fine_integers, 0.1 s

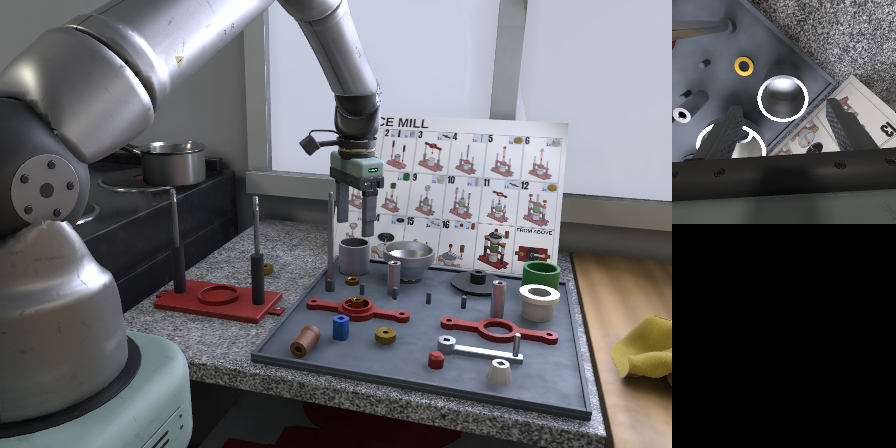R 676 -98 100, 0 0 -100, 71 70 0, 80. Camera -289 -352 414, 91 27 -30, 29 -96 1
67573,-9754,10004,-12112,-28983,-82,7995

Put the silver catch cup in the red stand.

67565,-9748,9642,-12118,-28982,-88,7995
